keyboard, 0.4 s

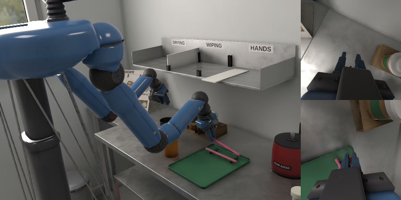R 233 664 1331, 24 96 14, 82 -28 49, 11. L 28 582 1696, 32 86 39, 78 0 -63, 31. Base. Camera 724, -3 31 95, 99 10 0

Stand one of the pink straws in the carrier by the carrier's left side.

R> d4 r38 w17 i16 e1 l1 x4 L> d2 r1 w1
